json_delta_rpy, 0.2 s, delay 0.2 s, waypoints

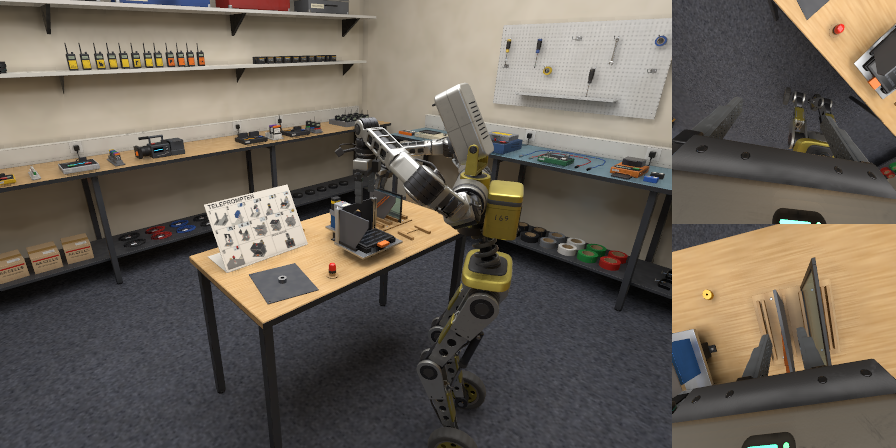R 532 -485 205, 28 -19 -94, -45 -89 5, 36. L 349 301 437, 0 0 -100, 0 -100 0, 110. Base. Camera -51 1502 874, 36 -85 -39, -92 -38 -1

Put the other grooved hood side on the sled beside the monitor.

{"right": {"position": {"x": 6.0, "y": -4.0, "z": -50.0}}, "left": {"position": {"x": 0.1, "y": 0.1, "z": -0.1}}, "base": {"forward": -0.1, "left": 0.0, "turn_left": 0.0}}
